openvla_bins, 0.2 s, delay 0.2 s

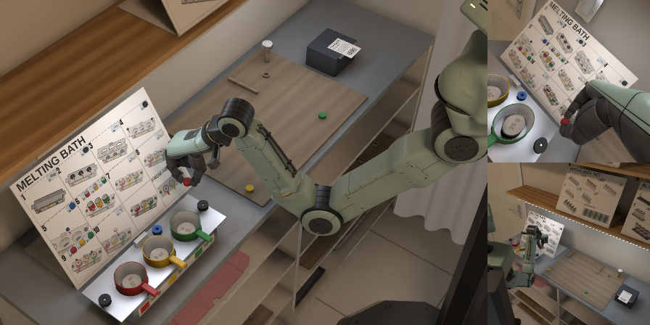R -138 39 1748, 0 69 73, -92 -28 27, 5, tips 20 39 148, 22 73 150, 8 54 76, -14 52 68. Base. Camera 1422, 0 -69 -72

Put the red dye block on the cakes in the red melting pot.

112 152 105 127 126 125 0 128 128 128 128 128 128 128 128 128 128 128 128 128 128 128
